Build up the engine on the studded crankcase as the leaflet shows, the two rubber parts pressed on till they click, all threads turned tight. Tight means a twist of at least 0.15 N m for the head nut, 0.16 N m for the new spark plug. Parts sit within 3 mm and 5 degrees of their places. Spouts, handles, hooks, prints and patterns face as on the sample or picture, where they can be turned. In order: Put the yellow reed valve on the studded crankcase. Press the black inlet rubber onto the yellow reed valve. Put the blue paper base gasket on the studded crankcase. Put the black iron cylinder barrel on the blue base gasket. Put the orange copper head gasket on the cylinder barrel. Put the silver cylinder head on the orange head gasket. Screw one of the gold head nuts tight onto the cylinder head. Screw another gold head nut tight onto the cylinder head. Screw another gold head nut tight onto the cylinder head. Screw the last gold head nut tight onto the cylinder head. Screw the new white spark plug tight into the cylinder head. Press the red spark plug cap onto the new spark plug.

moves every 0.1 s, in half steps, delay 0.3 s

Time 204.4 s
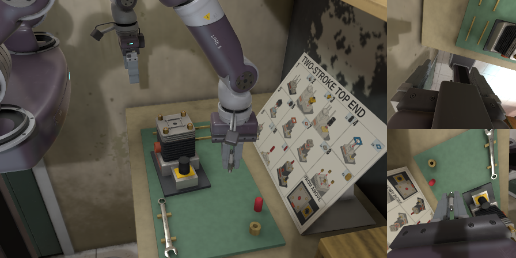C535 R523631399502600500401502489015e480520384 L454620486500600500528500404094e436496475

R435462578501394502500
R436466580501394502500
R438474579501394502500
R437486577501394502500
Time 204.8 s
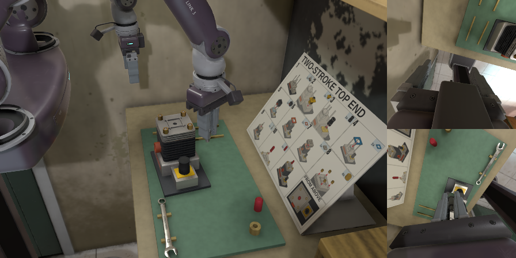C535 R510621415501600500436501423015e470511392 L454620486500600500528500404094e436496475

R440498574501400502500
R456520554501426502500
R472538532503456501500
R488538512502480499500
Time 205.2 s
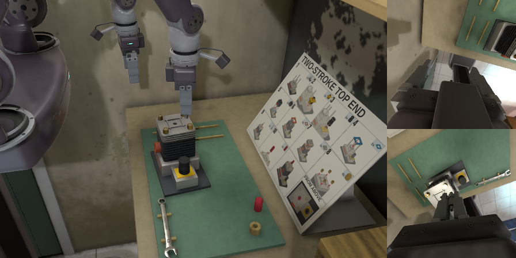C535 R497616432501600500508500400015e461508400 L454620486500600500528500404094e436496475

R494528502
R497520499
R497514499
R499508498
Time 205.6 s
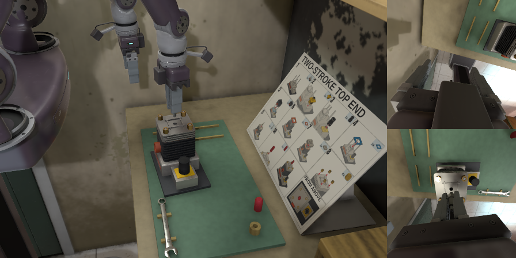C535 R490622440500600500544500410015e459512406 L454620487500600500528500404094e437496475

hold
hold
hold
hold
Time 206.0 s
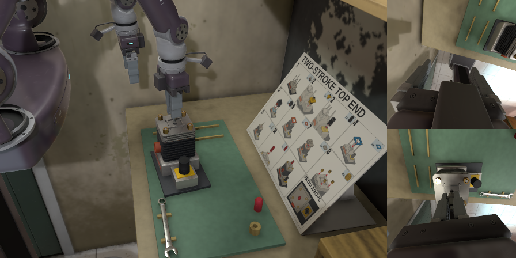C535 R490626440501600500545500411015e460514408 L454620487500600500528500404094e436496475

hold
R498498496
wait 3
R497504497
R497510497501498502500
R499514498
R499512498
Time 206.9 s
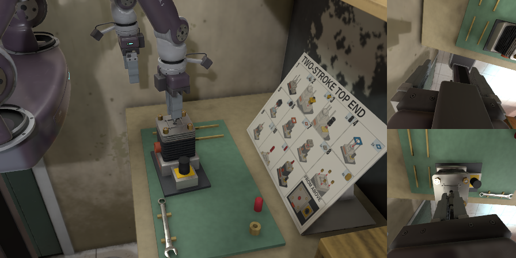C535 R490626440501600500545500411015e460514408 L454620487500600500528500404094e436496475

R499506498
hold
hold
R498500496
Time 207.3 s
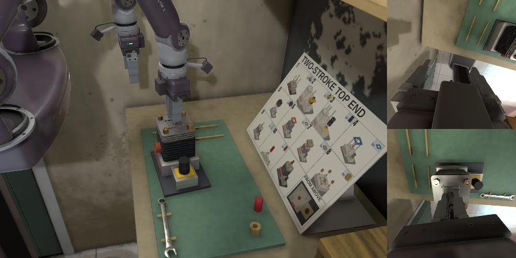C535 R490629440500600500545500411015e461516408 L454620487500600500528500404094e436496475

R498502496502506499500
R499502498502536499500
R498500496500568500500
R498500496500594500500
R498500496500608500500
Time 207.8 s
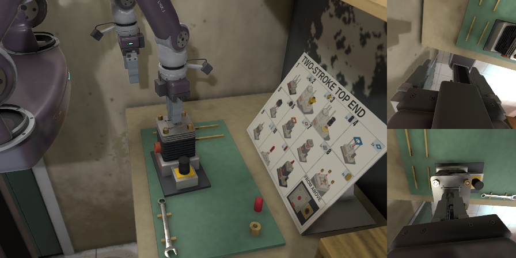C535 R490629440500600501541501409015e462517408 L454620487500600500528500404094e436496475

R498500496500612500500
R498500496500614500500
R498498496500614500500
R498498496500614500500
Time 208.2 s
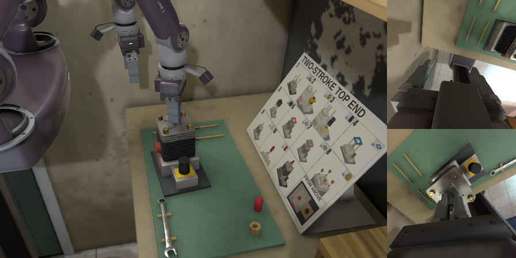C535 R490629440500600501472501404015e462517408 L454620487500600500528500404094e436496475

R498498496500614500500
R498498496500614500500
R498498496500614500500
R498498496500614500500
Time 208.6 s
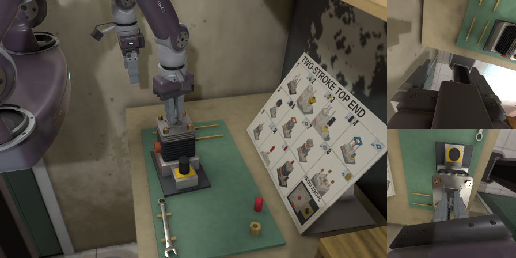C535 R490629440501600501410501457015e461517408 L454620487500600500528500404094e436496475

R498498494500616500500
R498498494500616500500
R498498496500614500500
R497498497500614500500
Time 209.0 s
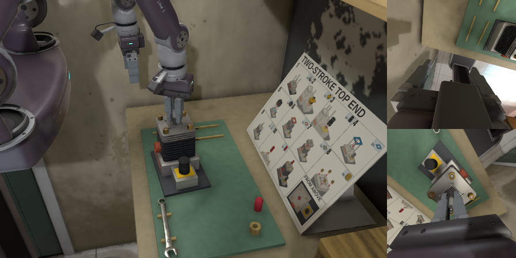C535 R490629440501600501408500539015e461517408 L454620487500600500528500404094e436496475

R497498497500614500500
R497498497500614500500
R497498497500614500500
R497498497500614500500
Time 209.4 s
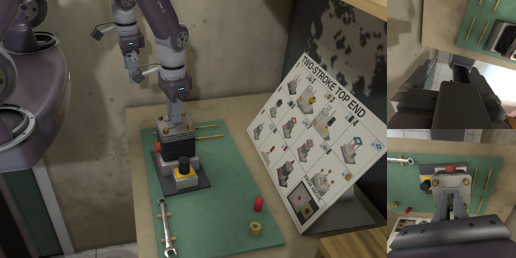C535 R490629440501600501468500595015e461517408 L454620486500600500528500404094e436496475

R497498497500614500500
R497498497500614500500
R497498497500614500500
R497498497500614500500
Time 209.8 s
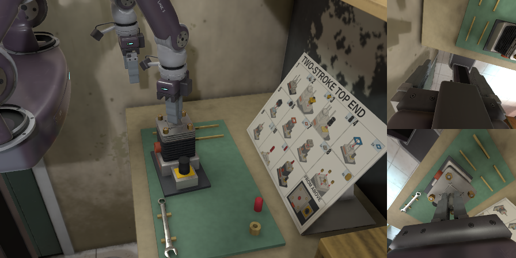C535 R490629440501600500549499587015e461517409 L454620487500600500528500404094e436496475

R497498497500614500500
R497498497500610500500
R499498498500592500500
R499496498500566500500
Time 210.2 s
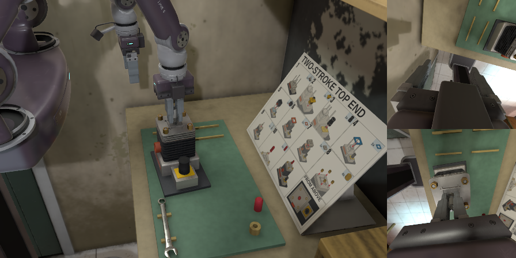C535 R490630440500600500598500522015e461517409 L454620487500600500528500404094e436496475

R499496498500536500500
hold
hold
R499498498500500500510
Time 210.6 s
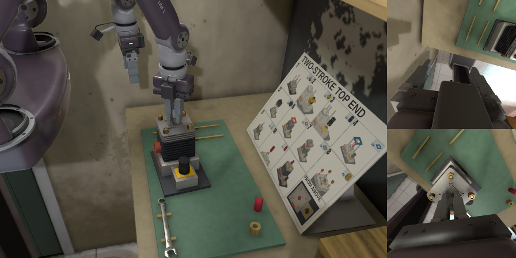C535 R490630440500600500593500463015e462517409 L454620487500600500528500404094e436496475

hold
R497498497
hold
R498498496500494500500
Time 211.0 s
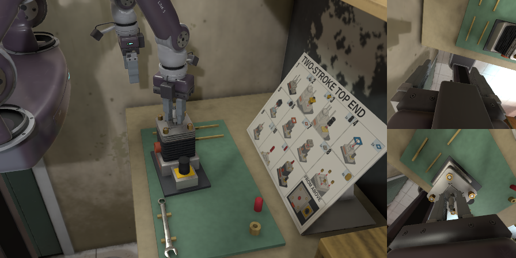C535 R491629440500600501592500461025e462517409 L454620486500600500528500404094e436496475

R499498498500464500500
R499498498500430500500
R497498499500404500500
R497498497500392500500
R498498496500386500500
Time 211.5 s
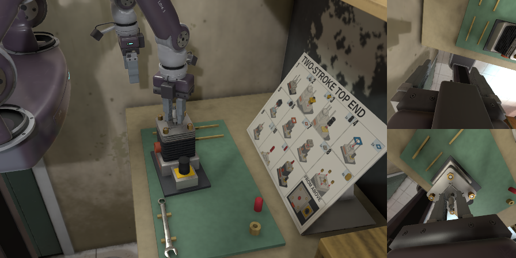C535 R490629440500600500596500471025e462517409 L454620487500600500528500404094e436496475

R498498496500384500500
R499498498500384500500
R499498498500384500500
R499498498501384502500
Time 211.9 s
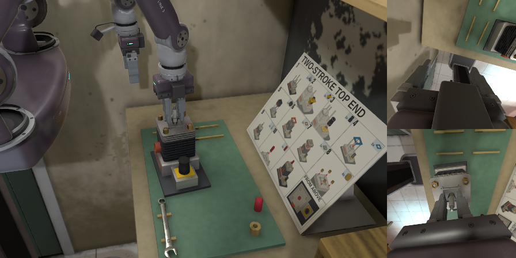C535 R490629440501600500589500545025e461517409 L454620487500600500528500404094e436496475

R498498496501384502500
R498498496500384500500
R499498498500384500500
R497498499500384500500
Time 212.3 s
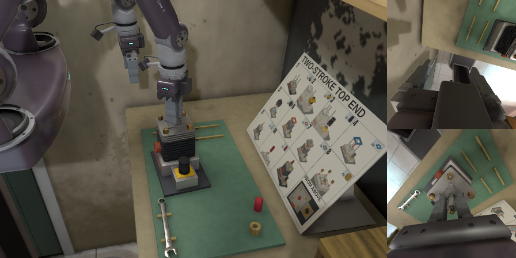C535 R490629440501600500525500597025e461517409 L454620487500600500528500404094e436496475

R497498499500384500500
R498498496500384500500
R498498496500386500500
R499498498500384500500
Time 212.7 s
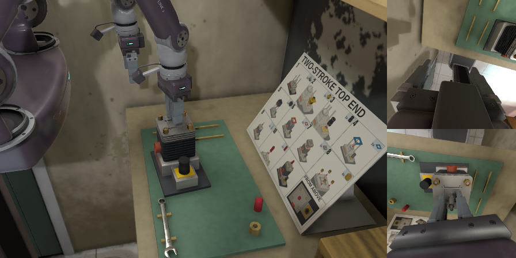C535 R490629440501600500443500582025e461517409 L454620487500600500528500404094e436496475

R497498499500384500500
R497498499500384500500
R498498496500384500500
R498498496500384500500
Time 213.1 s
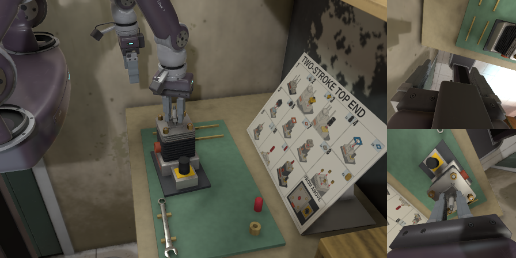C535 R490629440501600501401501511025e461517408 L454620486500600500528500404094e436496475

R498498496500384500500
R499498498500384500500
R499498498500388500500
R497498499502408499500
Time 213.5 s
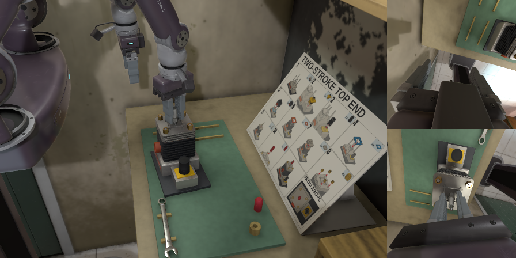C535 R490629440500600501427501432025e461517408 L454620487500600500528500404094e436496475

R497498499502434499484
R498498496500464500500
hold
hold
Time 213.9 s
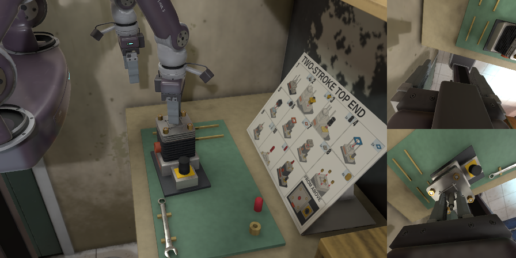C535 R490629440500600501496501400025e461517408 L454620487500600500528500404094e436496475

R498500496500506500500
R498500496500536500504
R498500496500570500500
R498500496500596500500
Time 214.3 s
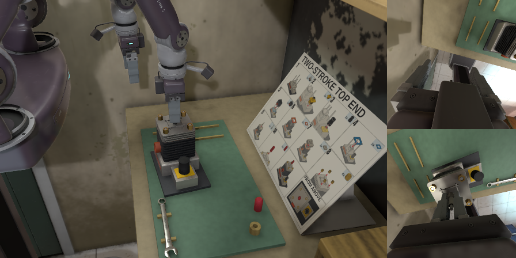C535 R490629440500600501512501401015e461516408 L454620487500600500528500404094e436496475

R498500496500610500500
R498500496500614500500
R498500496500616500500
R498500496500616500500
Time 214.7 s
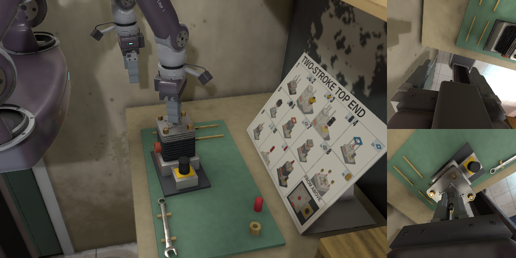C535 R490629440500600501468501405015e461516408 L454620487500600500528500404094e436496475

R498500496500616500500
R498500496500616500500
R498500496500616500500
R498500496500616500500
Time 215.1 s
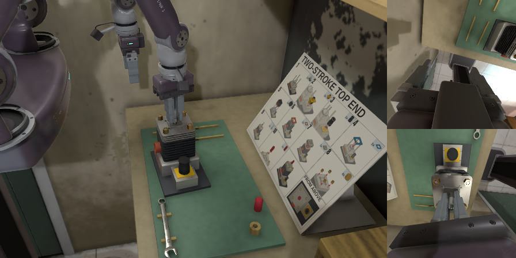C535 R490629440501600501408501462015e461516408 L454620487500600500528500404094e436496475

R498500496500616500500
R498500496500616500500
R498500496500616500500
R498500496500616500500
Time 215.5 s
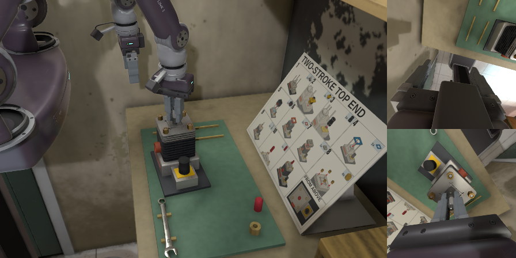C535 R491629440501600501410500544015e461517408 L454620487500600500528500404094e436496475

R497500497500616500500
R497500497500616500500
R497500497500616500500
R497500497500616500500
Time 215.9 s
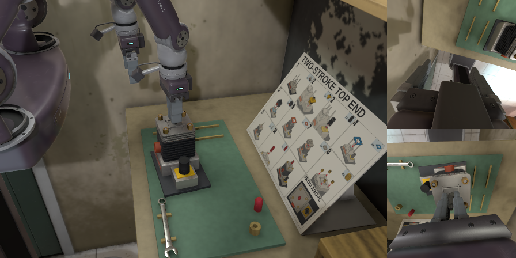C535 R491629440501600501475500597015e461517408 L454620487500600500528500404094e436496475

R497500497500616500500
R497500497500614500500
R497500497500616500500
R497500497500616500500
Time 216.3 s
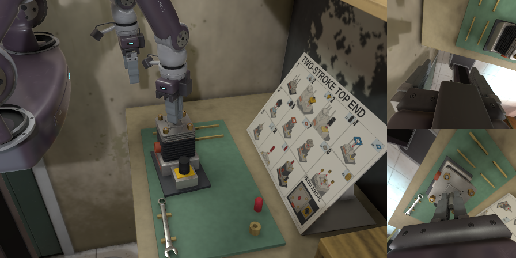C535 R491629440501600500557499582015e461517409 L454620486500600500528500404094e436496475

R497500497500612500500
R497500497500592500500
R497500499500566500500
R499500498500536500500
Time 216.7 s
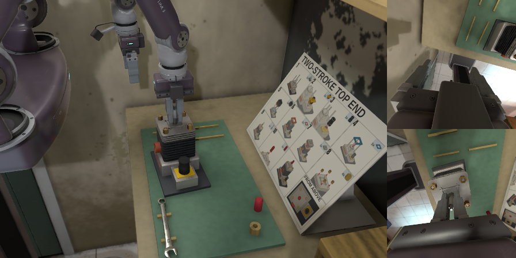C535 R490629440500600500599500512015e461517408 L454620487500600500528500404094e436496475

hold
R499500498500502500500
hold
R499500498500500500510
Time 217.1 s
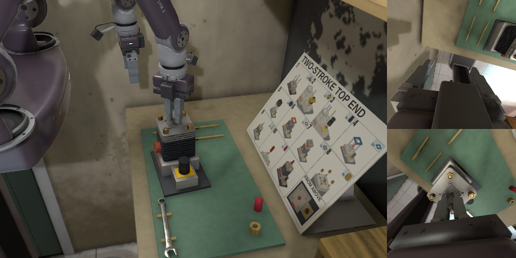C535 R490629440500600501592500462015e461517408 L454620486500600500528500404094e436496475

R499500498500498500509
hold
hold
R497496499500494500500
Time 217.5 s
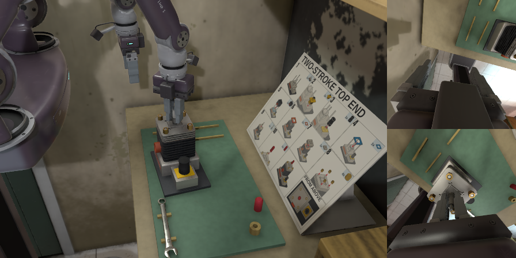C535 R490629440500600500592500460025e462517408 L454620487500600500528500404094e436496475

R497496497500464500500
R498498496500430500500
R499500498500404500500
R499498498500392500500
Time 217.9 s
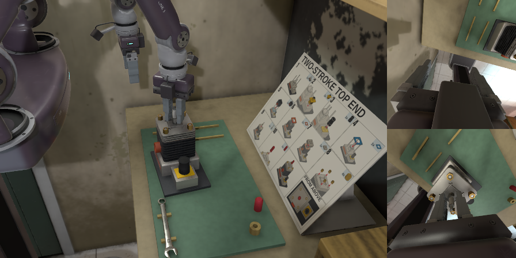C535 R490629440500600500594500465024e462517409 L454620487500600500528500404094e436496475

R499498498500386500500
R499498498500384500500
R498498496500384500500
R498498496501384502500
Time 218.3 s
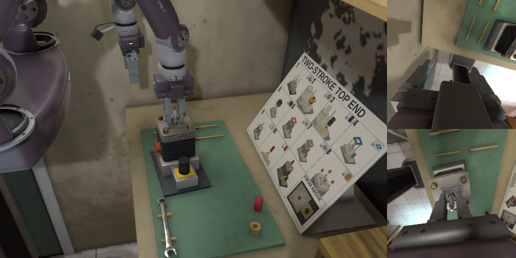C535 R490629440500600500594500535024e461517409 L454620487500600500528500404094e436496475

R499498498501384502500
R499498498500384500500
R497498499500384500500
R497500497500384500500
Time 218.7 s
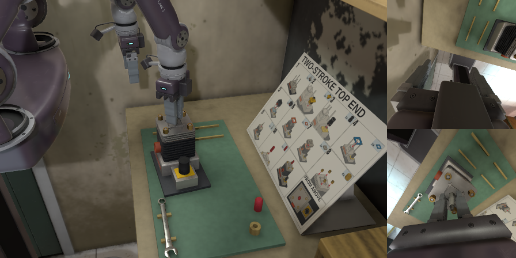C535 R490629440500600500535500594024e461517409 L454620487500600500528500404094e436496475

R498500496500384500500
R499498498500384500500
R499498498500384500500
R499498498500384500500
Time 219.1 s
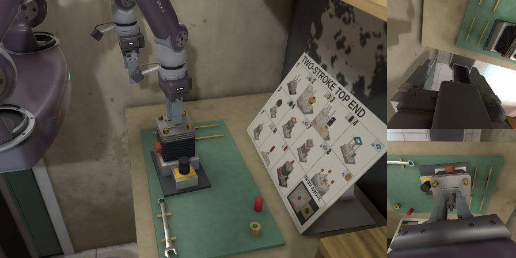C535 R490629440501600500452500588024e461517409 L454620487500600500528500404094e436496475

R498498496500384500500
R497498497500384500500
R497498499500384500500
R499498498500384500500
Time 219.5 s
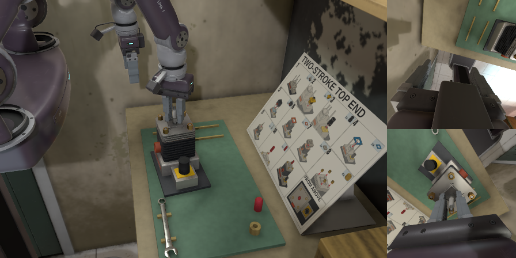C535 R491629440501600501402501522024e461517409 L454620487500600500528500404094e436496475

R499498498500384500500
R499498498500384500500
R497498499500384500500
R497498497500388500500
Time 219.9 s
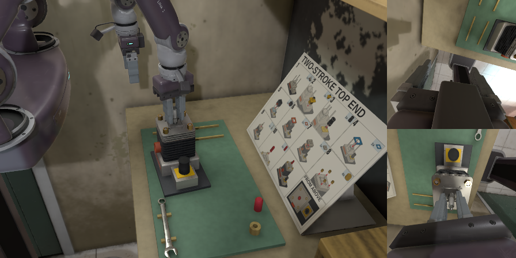C535 R490629440501600501420501440024e461517408 L454620487500600500528500404094e436496475

R498498496500408500500
R498500496500434500485
R499500498500464500500
hold
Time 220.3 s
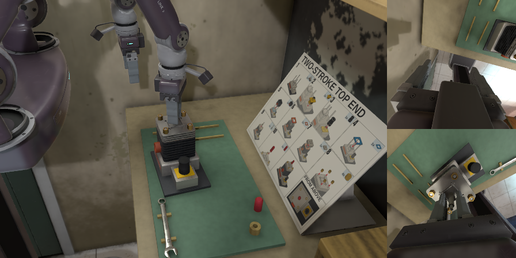C535 R490629440500600500489501401024e461517409 L454620487500600500528500404094e436496475

hold
R498498496502506499500
R498498496502536499504
R498498496500570500500
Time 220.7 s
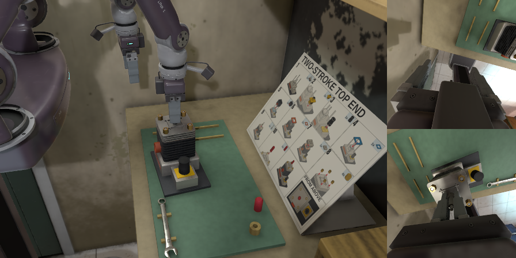C535 R490629440500600500512500401015e462517409 L454620487500600500528500404094e436496475

R498498496500596500500
R498498496500610500500
R498498496500614500500
R498498496500614500500
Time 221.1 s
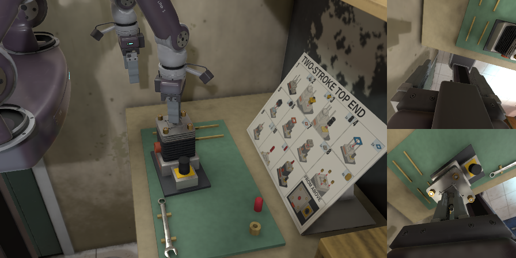C535 R490629440500600501477501403015e462517408 L454620487500600500529500404094e436496475

R498498496499616498500
R498498496499616498500
R498498496500616500500
R498498496500616500500
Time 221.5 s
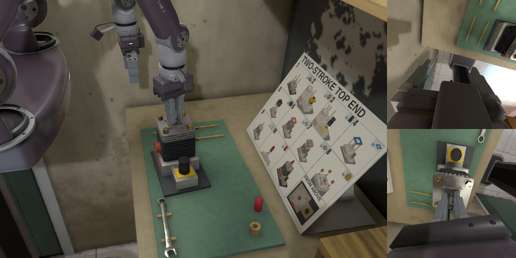C535 R490629440500600501412501452015e462517408 L454620487500600500528500404094e436496475

R498498496499616498500
R498498496499616498500
R498498496500616500500
R498498496500616500500
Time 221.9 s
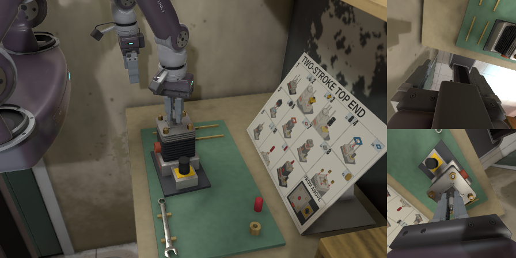C535 R490629440501600501406500535015e462517408 L454620487500600500528500404094e436496475

R498498496499616498500
R498498496499616498500
R498498496500614500500
R498498496500614500500
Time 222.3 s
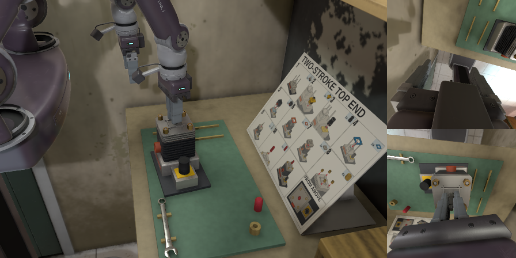C535 R490629440501600500465500594015e461517409 L454620487500600500528500404094e436496475

R498498496500616500500
R498498496500616500500
R498498496500616500500
R498498496500616500500
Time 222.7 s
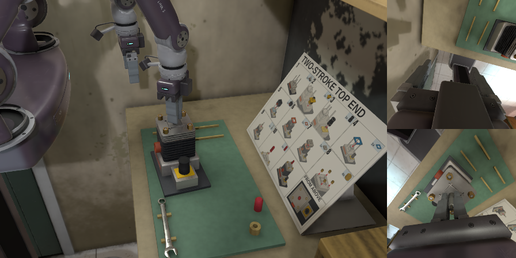C535 R490629440501600500547500588015e461517409 L454620487500600500528500404094e436496475

R498498496499616498500
R498498496499612498500
R498498496500592500500
R498498496500568500500
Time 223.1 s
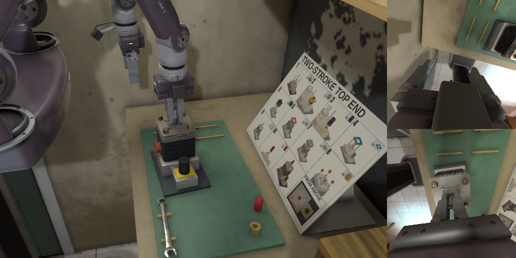C535 R490630440500600500597500522015e462517409 L454620487500600500528500404094e436496475

R498498496499536498500
R498498496499512498500
R498498496500502500500
hold
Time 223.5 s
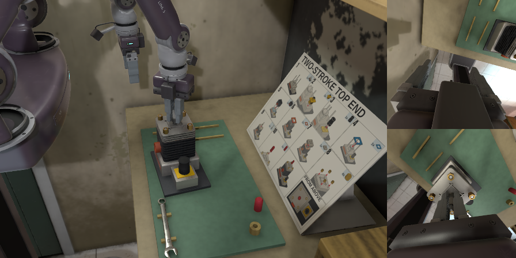C535 R490630440500600501593500463015e462517408 L454620487500600500528500404094e436496475

hold
R498498496500498500510
R498498496500498500509
hold
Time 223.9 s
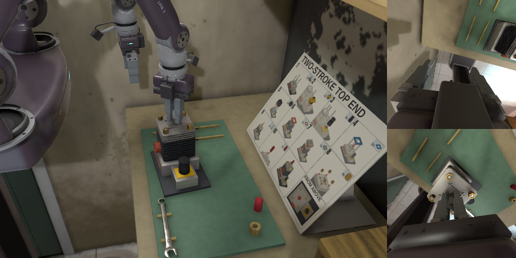C535 R490630440500600501592500460015e462517408 L454620487500600500528500404094e436496475

hold
R497498499500494500500
R497500499500466500500
R499500498500432500500
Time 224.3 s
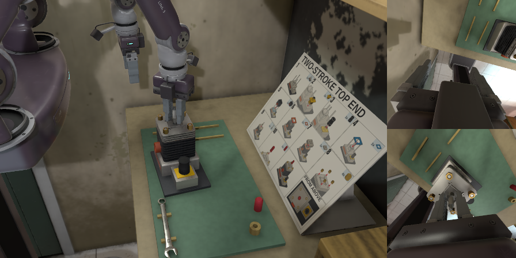C535 R490629440500600501592500461024e462517408 L454620486500600500528500404094e436496475

R499498498500404500500
R499498498500390500500
R499498498500384500500
R498498496500384500500
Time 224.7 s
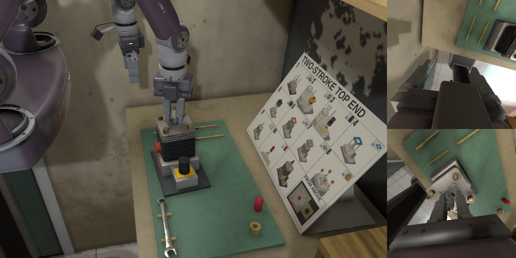C535 R490630440500600500600500494024e462517409 L454620487500600500528500404094e436496475

R497498497500384500500
R497498499500384500500
R499498498501384502500
R499498498501384502500
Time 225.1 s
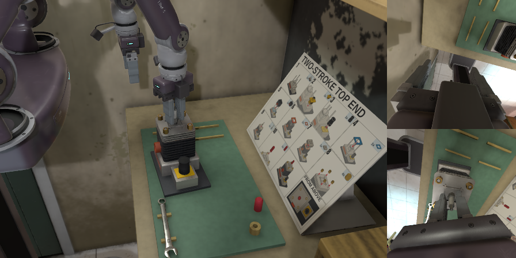C535 R490630440501600500570500571024e461517409 L454620487500600500528500404094e436496475

R498498496500384500500
R498498496500384500500
R499498498500386500500
R499498498500386500500
